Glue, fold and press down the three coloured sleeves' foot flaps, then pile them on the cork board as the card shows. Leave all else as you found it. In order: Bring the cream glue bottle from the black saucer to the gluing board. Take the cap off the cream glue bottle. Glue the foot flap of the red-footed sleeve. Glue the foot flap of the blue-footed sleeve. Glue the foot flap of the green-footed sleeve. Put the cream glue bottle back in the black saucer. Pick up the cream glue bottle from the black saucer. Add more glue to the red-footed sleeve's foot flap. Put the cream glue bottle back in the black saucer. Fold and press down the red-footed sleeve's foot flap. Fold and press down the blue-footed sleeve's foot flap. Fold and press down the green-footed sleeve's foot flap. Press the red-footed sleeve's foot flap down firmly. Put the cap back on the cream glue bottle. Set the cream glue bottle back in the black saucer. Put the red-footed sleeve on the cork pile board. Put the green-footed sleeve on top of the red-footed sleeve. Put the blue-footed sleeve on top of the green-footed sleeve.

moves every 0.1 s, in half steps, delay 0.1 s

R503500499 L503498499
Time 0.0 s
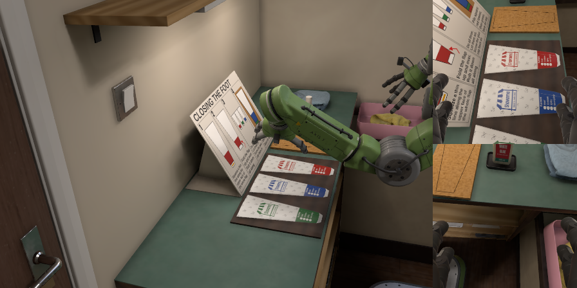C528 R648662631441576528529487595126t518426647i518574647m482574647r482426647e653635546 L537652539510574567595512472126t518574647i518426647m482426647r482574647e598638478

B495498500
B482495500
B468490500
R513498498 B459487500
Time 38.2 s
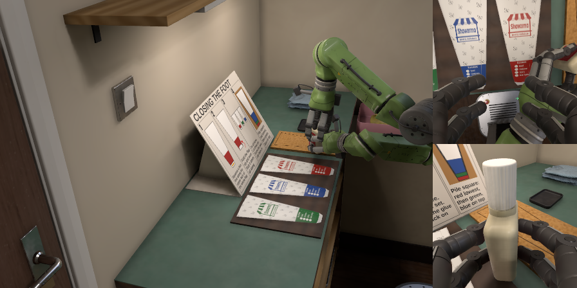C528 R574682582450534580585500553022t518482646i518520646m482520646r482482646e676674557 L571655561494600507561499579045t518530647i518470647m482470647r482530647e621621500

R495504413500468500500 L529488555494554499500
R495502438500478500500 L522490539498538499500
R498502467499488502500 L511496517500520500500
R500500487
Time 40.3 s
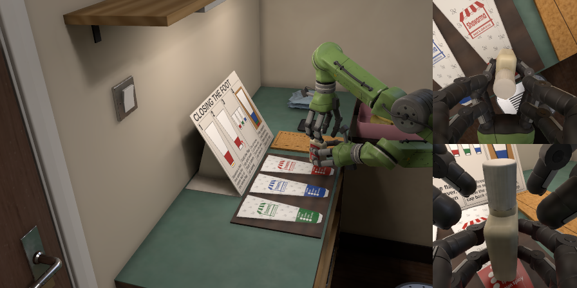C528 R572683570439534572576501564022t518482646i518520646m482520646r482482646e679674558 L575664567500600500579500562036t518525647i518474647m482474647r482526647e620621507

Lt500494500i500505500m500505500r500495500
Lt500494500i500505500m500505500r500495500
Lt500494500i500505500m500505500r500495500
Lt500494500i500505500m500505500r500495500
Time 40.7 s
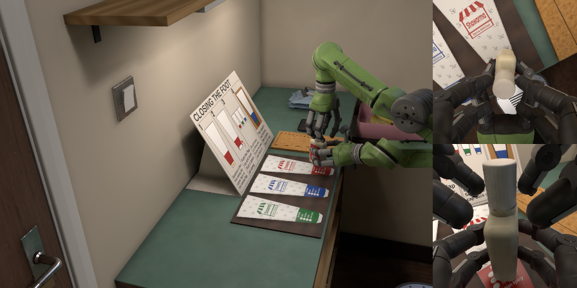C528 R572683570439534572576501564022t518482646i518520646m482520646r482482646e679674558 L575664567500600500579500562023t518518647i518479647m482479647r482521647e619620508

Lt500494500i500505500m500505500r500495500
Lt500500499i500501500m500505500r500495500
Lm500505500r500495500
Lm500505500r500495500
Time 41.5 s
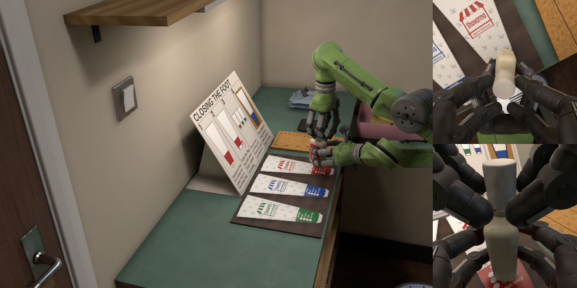C528 R572683570439534572576501564022t518482646i518520646m482520646r482482646e679674558 L575664567500600500579500562022t518518647i518480647m482491647r482509647e619621508

Li500502499m500503499r500497499
Lt500491497i500515495m500512494r500488494
Rm500471486r500528487 Lt500482492i500528487m500524485r500476485
Lt500475488i500535481m500532478r500468478
L501498498500498500500m500530480
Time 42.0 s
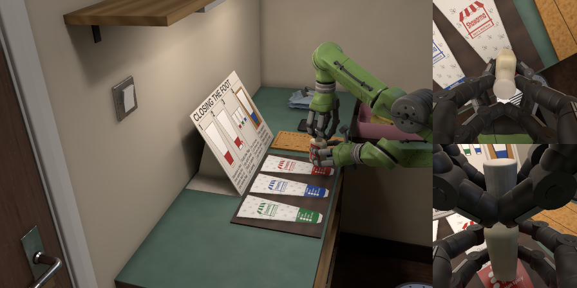C528 R572683570439534572576501564022t518482646i518520646m482519646r482482646e679674558 L575664567500600500579500562017t518516646i518483646m482495645r482505645e619621508

L504498500500480500500m500530480r500470480
L505498503500460500500
L507498504500452500500
L507498504502450501500t500483492i500526488m500523487r500477487
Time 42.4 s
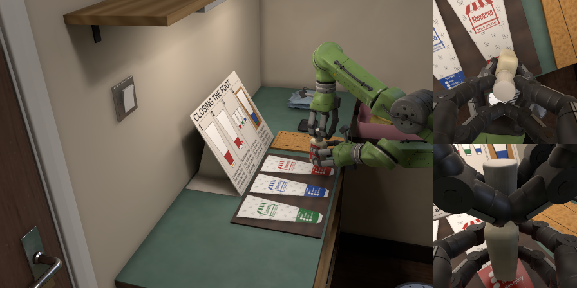C528 R572683570439534572576501565021t518482646i518520646m482520646r482482646e679674558 L575664568500600500561500579016t518515646i518483646m482495645r482505645e619622508

L506498506502448501500t500482491i500527487m500524485r500476485
L506498506500442500500t501479490i500530485m500527483r500473483e498502508
L504496509500426500500t501477488i500533482m500530480r500470480e498494508
L505498512500414500500e498496508
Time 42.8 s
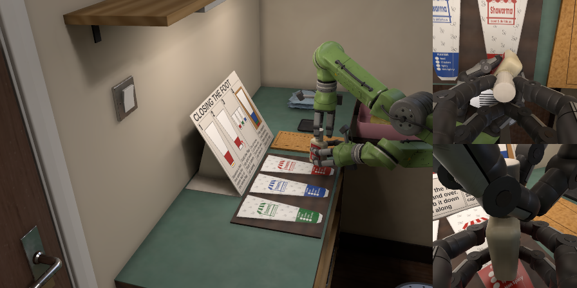C528 R572682570439534572576501565021t518482646i518520646m482520646r482482646e680674558 L576664570500600500519500598016t518515646i518483646m482495645r482505645e619623510

L502498513500408500500e497500510
Re496502498 L500496512502406501500e493504512
L498496512502406501500e494500511
L496496511500406500500
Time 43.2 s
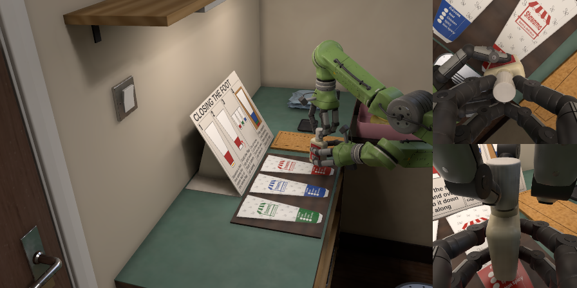C528 R572682571439534572576501564022t519483646i518521647m482520646r482482646e679674558 L575664573500600500443500582016t519515645i518483646m482495645r482505645e618623512

R501500498501500498500 L494498511500408500500e491500513
L491498509502408501500e491500509
L490496506502406501500e492498507
Re496500498 L489496503502406501500e489502508
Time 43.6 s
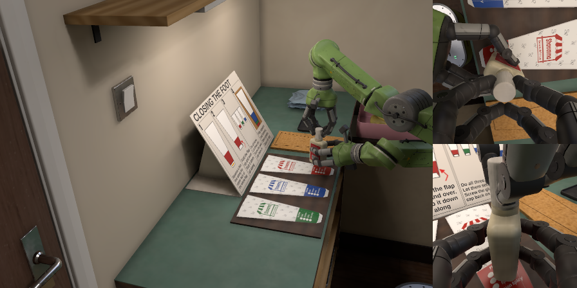C528 R572683571439534572576501564022t519483646i518521647m482520646r482482646e679674558 L573664575500600500406500533016t519515645i518483646m482495645r482505645e616623514

L488496500500408500500e490500506
L488496498500408500500e491498504
Re498500499 L487498495500406500500e492502502
L488496493501406503500e492500498
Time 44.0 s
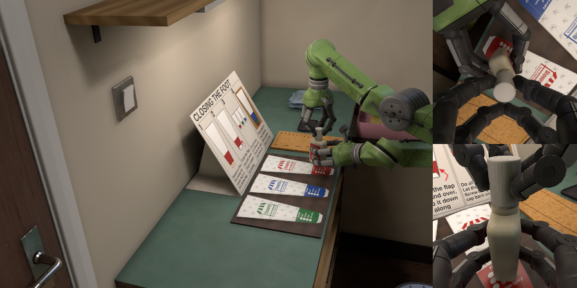C528 R572683571439535572576501564022t519483646i518521647m482520646r482482646e679674558 L570664575501600500407500463016t519515645i518483646m482495645r482505645e614623515

L489496492501408503500e495500497
L491498488500406500500e493500496
L492496486500406500500e494500494
L493496485500408500500e497500494
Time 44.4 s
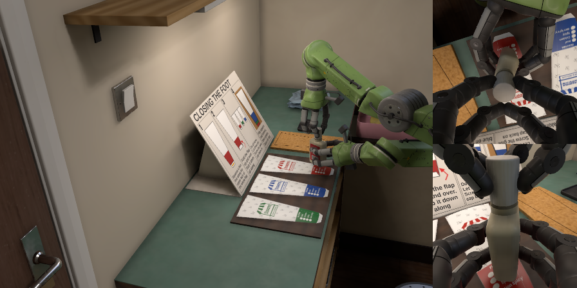C528 R572683571439535572576500565022t518482646i518520647m482520646r482482646e679674558 L568664573500600500454500411016t519515645i518483646m482495645r482505645e613623514

L495496484500408500500e498500492
L497496485499406502500e500500491
Re500500500 L500498484499406502500e504498489
L502498483502406501500e504498489
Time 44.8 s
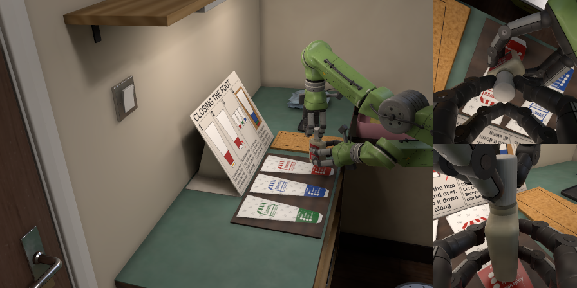C528 R572683571439535572576500565022t518482646i518520647m482520646r482482646e679673558 L568664570500600499523499403016t519515645i518483646m482495645r482505645e614623512

Re500500500 L506496485502406501500e505496487
L509496484500406500500e505498491
L510498485500406500500e506506494
L508494489499414502500e506506494
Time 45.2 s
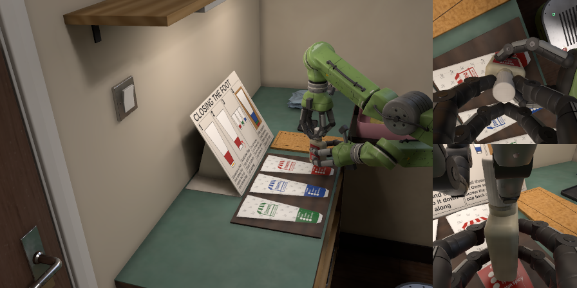C528 R572683570439534572576500565022t518482646i518520646m482520646r482482646e679673558 L570663567500600500586500449015t519515645i518483646m482495645r482505645e616623510

L507480492500446500500
L502466496
L502460496t500480490i500530485m500527483r500473483
L499462493t500487494i500521491m500519490r500481490
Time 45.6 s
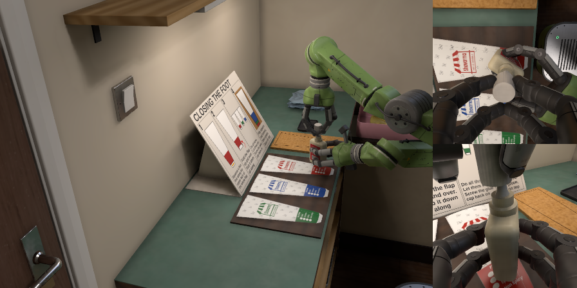C528 R572683570439534572576500564022t518482646i518520647m482520646r482482646e679674558 L570657567500600500593500463015t519515645i518483646m482495645r482505645e616620509

Re498502499 L494472478t500491497i501515495m500513494r500487494e500468488
L489482466
L494492474
L499496490t500489496i501515494r500486493
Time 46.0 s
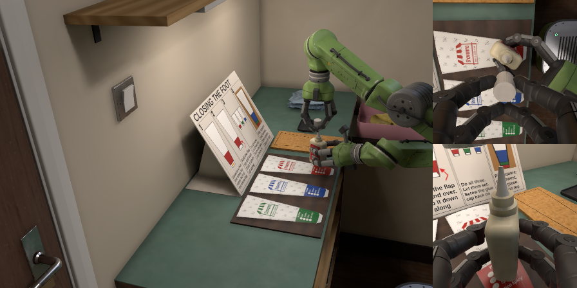C528 R572683570439534572576500564022t518482646i518520647m482520646r482482646e679674558 L568653562500600500593500462017t519516646i518483646m482494646r482505646e616616506

hold
hold
hold
hold
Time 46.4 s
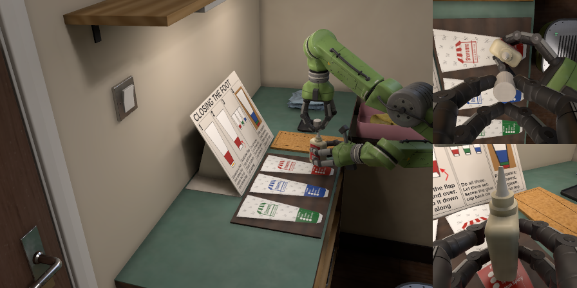C528 R572683571439534572576500564022t518482646i518520647m482520646r482482646e679674558 L568653562500600500593500462017t519516646i518483646m482494646r482505646e616615506

Rm500470485r500527488 L502498496
L500498496
hold
hold
hold
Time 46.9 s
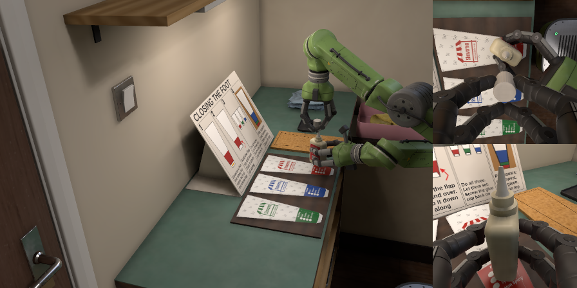C528 R572683570439534572576500564022t518482646i518520647m482520646r482482646e679674558 L568653561500600500593500462017t519516646i518483646m482494646r482505646e616615506

Rt500516493i500476490m500475488r500522491 L492502482500518500500t500492497i501512496m500511495r500489495
Rt500513495i500480492m500479491r500518494 L482504463500540500500t500493497i501509497m500508496r500492496
Rt500511496i500482494m500482492r500515495 L471504441500560500500t499494498i501508498
Rt500510496i500484495m500484493r500514496e498498499 L462506427500578500500i501509497e492506464
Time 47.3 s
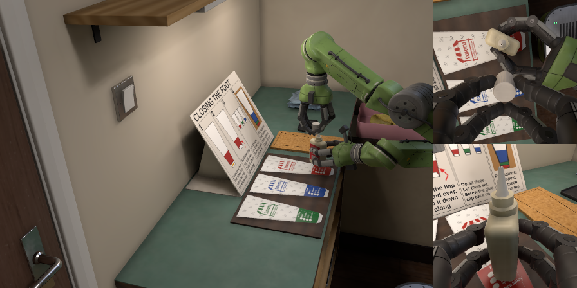C528 R572683571439534572576500564022t518481646i518520647m482520646r482481646e679674558 L563654552500600500574500432018t518516646i518482647m482494646r482506646e615615502

Rt500509497i500486495m500485494r500512496 L460508423500586500500t500493497i501510497e490514465
Rt500508497i500487496m500486495r500511497 L462512424499586502500e491514466
Rm500487495e498502499 L463522425497586501500t500492497i501511496m500510496r500490496e492520468
R503496499497502505500t500508497i500488496m500488495r500510497e498498499 L465530426498586499500i501512496e491524470
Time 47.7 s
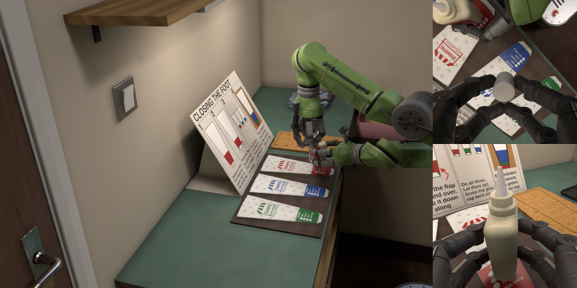C528 R572683570439534572576500565023t518481646i518520647m482520646r482481647e679674558 L555657537500600500525500403017t518516646i518482647m482494646r482506646e614619493

R504490500481508526500i500489496e505498503 L469536428498586499500i501511496e494526469
R505484503465516547500t500507497e511500506 L471536427499588502500i501511497r500491496e497526469
R507482504459520558500m500489496e512502507 L472534426499586502500t500493498i501511497m500509496e498526470
R507482504456520560500e512502507 L475534425499586502500i501511497e496526470
